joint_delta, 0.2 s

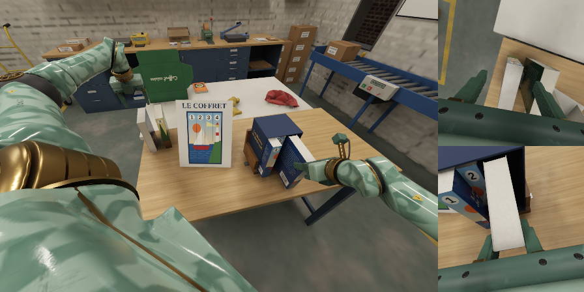R joints 75 23 -85 94 -139 53 10, 540 41 161, 43 57 -70, 80 -59 0, 34. L joints 126 90 -118 64 -128 103 0, 334 735 229, 7 12 -99, 86 -52 0, 80. Torso joints 403. Base. Head 41 46. Camera 106 52 582, 53 46 -71, 65 -76 0

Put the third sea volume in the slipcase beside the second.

R527453491454524534482490 L499498499497503498500500 B500500500
